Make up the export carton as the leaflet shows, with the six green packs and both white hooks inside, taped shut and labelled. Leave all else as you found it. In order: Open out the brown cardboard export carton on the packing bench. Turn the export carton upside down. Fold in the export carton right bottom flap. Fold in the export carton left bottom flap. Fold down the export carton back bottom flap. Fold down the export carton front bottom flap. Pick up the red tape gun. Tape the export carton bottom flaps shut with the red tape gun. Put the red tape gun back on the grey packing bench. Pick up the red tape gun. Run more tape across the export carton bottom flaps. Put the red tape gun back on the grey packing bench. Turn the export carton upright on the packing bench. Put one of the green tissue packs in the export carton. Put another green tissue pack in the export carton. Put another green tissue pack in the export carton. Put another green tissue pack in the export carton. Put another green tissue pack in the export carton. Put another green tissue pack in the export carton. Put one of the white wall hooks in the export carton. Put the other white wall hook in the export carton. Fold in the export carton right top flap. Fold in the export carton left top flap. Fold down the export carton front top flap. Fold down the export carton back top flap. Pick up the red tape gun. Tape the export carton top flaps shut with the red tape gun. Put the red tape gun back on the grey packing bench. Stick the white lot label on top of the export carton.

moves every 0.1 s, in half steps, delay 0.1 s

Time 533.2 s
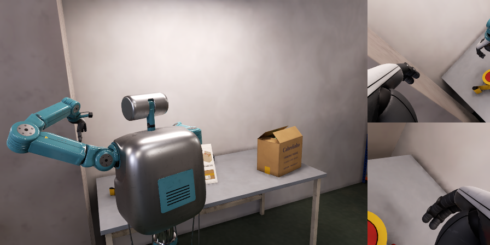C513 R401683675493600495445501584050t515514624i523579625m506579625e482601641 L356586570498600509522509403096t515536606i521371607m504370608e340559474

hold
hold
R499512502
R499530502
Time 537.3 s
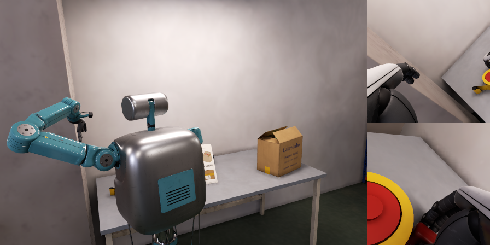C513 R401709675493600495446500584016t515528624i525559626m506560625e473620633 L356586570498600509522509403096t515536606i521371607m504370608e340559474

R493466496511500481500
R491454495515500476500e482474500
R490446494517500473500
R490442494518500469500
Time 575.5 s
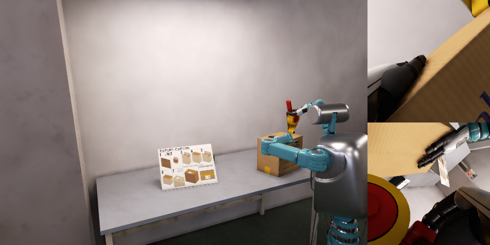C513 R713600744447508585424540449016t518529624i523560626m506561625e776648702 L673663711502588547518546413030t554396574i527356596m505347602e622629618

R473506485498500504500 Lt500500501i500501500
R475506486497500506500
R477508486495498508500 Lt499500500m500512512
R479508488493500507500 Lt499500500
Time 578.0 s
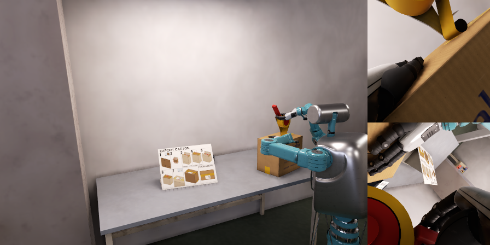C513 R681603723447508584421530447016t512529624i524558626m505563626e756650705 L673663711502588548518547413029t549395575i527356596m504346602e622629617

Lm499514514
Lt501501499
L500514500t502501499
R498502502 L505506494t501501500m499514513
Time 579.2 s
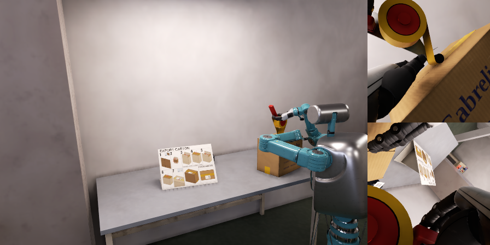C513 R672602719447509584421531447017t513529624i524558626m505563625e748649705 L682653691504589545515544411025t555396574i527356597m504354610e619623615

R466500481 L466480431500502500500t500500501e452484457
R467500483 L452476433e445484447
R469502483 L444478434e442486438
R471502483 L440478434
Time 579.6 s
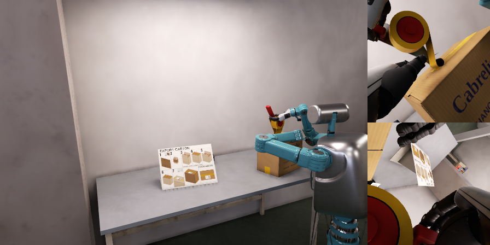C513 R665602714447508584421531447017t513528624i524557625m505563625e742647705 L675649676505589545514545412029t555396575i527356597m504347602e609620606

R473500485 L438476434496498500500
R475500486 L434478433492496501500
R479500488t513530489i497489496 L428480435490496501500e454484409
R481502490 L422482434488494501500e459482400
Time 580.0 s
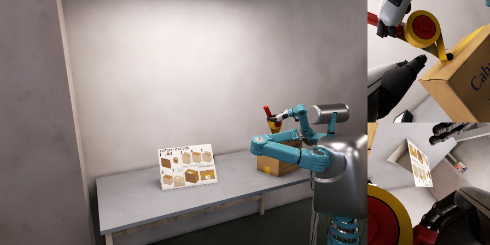C513 R659602711447508584421531447017t513528624i524558625m505563625e736646704 L661644661504590543515542410030t555396575i527356597m504347602e598617590

R485502491 L418482434484490500500e466482396
R487502491 L418482434482490500500
R487502493 L418482436484490500500
R485502493 L418484436484490502500
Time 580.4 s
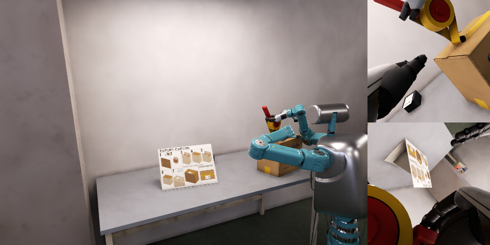C513 R656602709447508584421531447017t513528624i523558625m505563625e734645703 L644641647501594533521532408030t555396575i527356597m504347602e590615568

R485500491 L418484434482490502500
R487500491 L418482434482490500500
R487500493 L418482436484490500500
R485502493 L418484436484490502500e514508417
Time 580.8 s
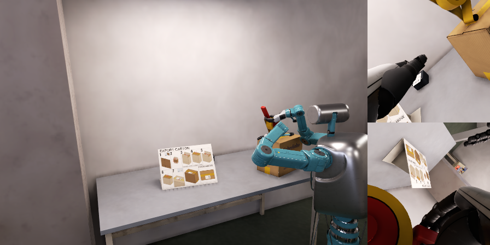C513 R653602707447508584421531447017t513528624i523558625m505563625e731644702 L626637632499598521527521406030t555396575i527356597m504347602e589616546

R485502491 L419486438484490502500
R483500488 L431486445486492501500
R477500486 L446488457488494501500
R473500483 L466494475492496501500
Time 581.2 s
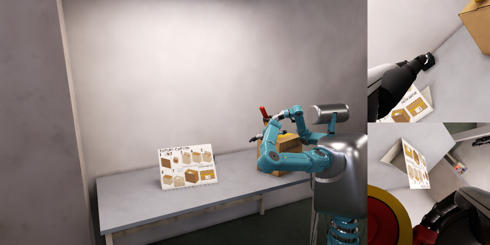C513 R650602705447508584421531447017t513528624i523558625m505563625e728644702 L611634618497599511533511406030t555396575i527356597m504347602e592618531

R471502483 L483498488
R477502486
R485502491t514530488
hold
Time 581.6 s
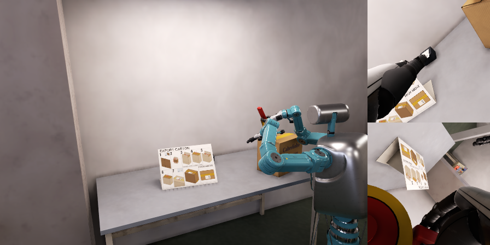C513 R644602701447508584421531447017t513528624i523558625m505563625e723643700 L607633616497600509534509406030t555396575i527356597m504347602e592619528

R498500500
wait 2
R498502500
hold
R496502498
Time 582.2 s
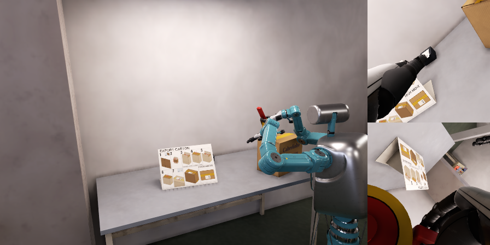C513 R644602701447508584421531447017t513528624i523558625m505563625e722642700 L607633616497600509534509406030t555396575i527356597m504347602e592619528

R494500497
R494500497
R494502497
R496502498
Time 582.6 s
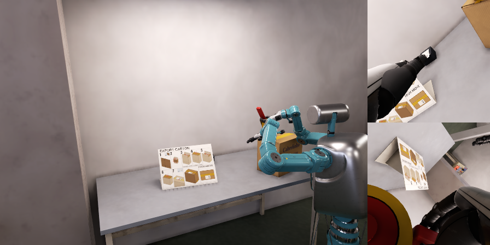C513 R643602701447508584421531447017t513528624i523558625m505563625e722642699 L607633616497600509534509406030t555396575i527356597m504347602e592619528

hold
hold
R494504495502498498500t514528489i498490496m501485492
R489508491505498492500t512521493i499493498m501487494
R481514486509500485500t510517495i499494498m500489495
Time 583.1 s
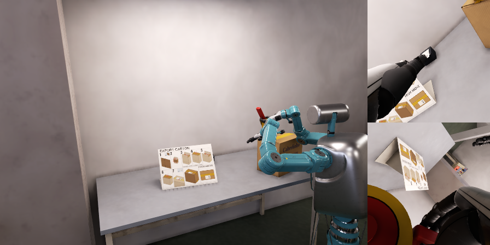C513 R642602700446508584422532447017t514528624i523558625m505562625e721642699 L607633616497600509534509406030t555396575i527356597m504347602e592619528

R474522481514502479500t508514497i500495499m499490496
R468526479518500476500t507512497i499496499m499492497
R468526477519500472500t506511497i499497499m500493497
R470526479519500472500t505510498m500494498e475466488
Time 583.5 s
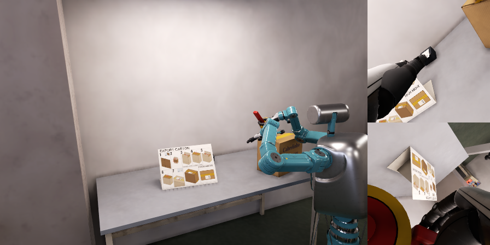C513 R637606696448507585428549451018t514527624i524558626m506562625e717637697 L607633616497600508534509406030t555396575i527356597m504347602e592619528

R472526479519500472500t505509498i500497499e483458490
R476528482519500472500t504508498i500497499e487454491
R477530484519500472500m500495498e487454489
R477530486519500472500t503507499e487456489
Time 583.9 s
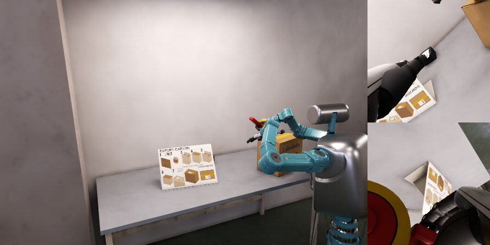C513 R631612692450506586441571461018t516527624i524559626m506562625e713629695 L607633616497600508534509406030t555396575i527356597m504347602e592619528

R479526486516498475500t502507499e487456487
R485520489512498481500
R491510493507500489500
R496506498503500494500
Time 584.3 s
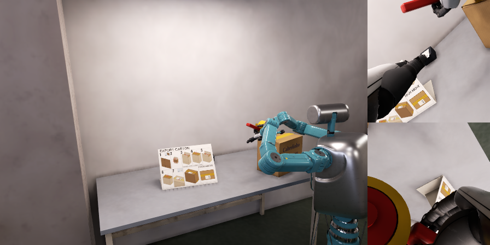C513 R627618689450504587455585471018t517527625i524560626m507562625e710621692 L607633616497600509534509406030t555396575i527356597m504347602e592619528

hold
Rt500506499
R500498500500500500500
hold
R500500498500500498500
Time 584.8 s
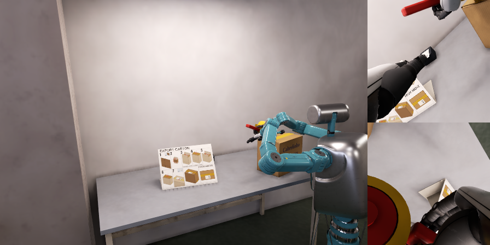C513 R626619689450504587458586472018t517527625i524560626m507562625e709620692 L607633616497600509534509406030t555396575i527356597m504347602e592619528

R498506496503500494500
R494512495507500491500
R489520493512500483500e483484484
R485528491516500475500e484470480
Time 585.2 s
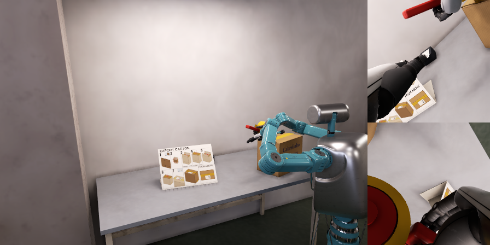C513 R626620688451504587461588474018t517527625i524560626m507562625e708620691 L607633616497600509534509406030t555396575i527356597m504347602e592619528

R485534489519500472500
R485536489521500470500
R485538489519500470500t498506498m499497499
R487536489519500472500
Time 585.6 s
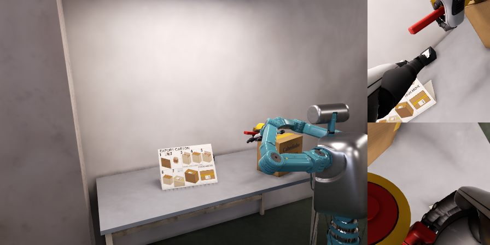C513 R622627686451502587480597487018t518527625i524560626m507561625e703616686 L607633616497600509534509406030t555396575i527356597m504347602e592619528

R491534491519500474500e475492471
R493530493516500475500e482482474
R494522497512500481500e486484479
R496514498507500489500
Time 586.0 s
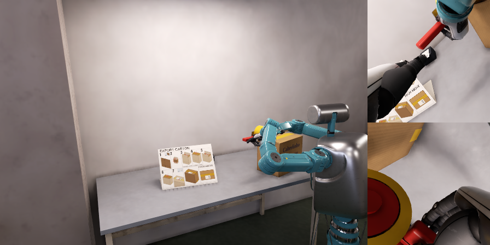C513 R620635684452500588500600500018t517528624i524561626m506561625e698614679 L607633616497600508534509406030t555396575i527356597m504347602e592619528

hold
R500500500500500498500t497505499
R500498500
hold
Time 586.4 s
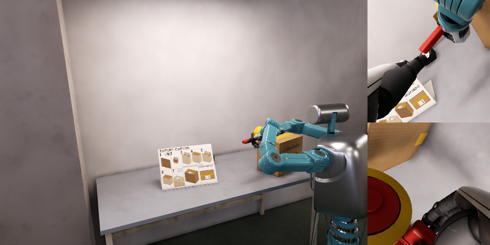C513 R619637684452499588505600504018t517528624i524561626m506561625e696614678 L607633616497600509534509406030t555396575i527356597m504347602e592619528

hold
hold
R500498498
R500498496
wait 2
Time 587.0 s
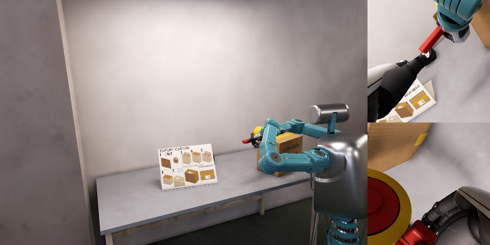C513 R619637683452500588505600503018t516528624i524561626m506561625e696614677 L607633616497600508534509406030t555396575i527356597m504347602e592619528

hold
Rt497508498i499493498
Rt498515496i498490497m500494498
Rt499523493i498486495m500490496
Rt500523492i498485494m500490495
hold
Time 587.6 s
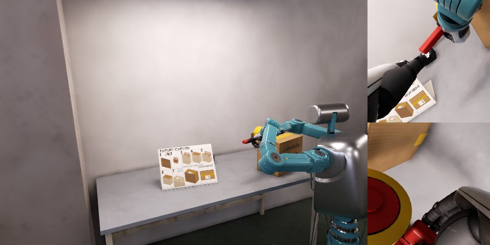C513 R619637683452499588505600503016t516529624i524561626m506561625e696614677 L607633616497600509534509406030t555396575i527356597m504347602e592619528

Rt499522492
R502498500502500498500
R500500498502500496500
R500500498503500494500
R498502496507500493500
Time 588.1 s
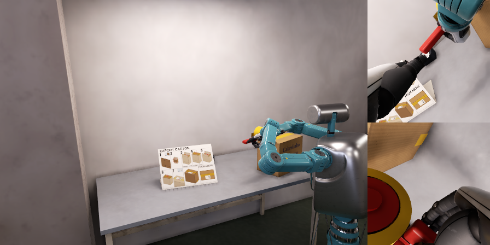C513 R619637683452499588506600504016t516530624i525561626m507560625e696614677 L607633616497600508534509406030t555396575i527356597m504347602e592619528

R499504494509500489500
R497504492509500485500
R497504494510500483500
R496502496509500487500
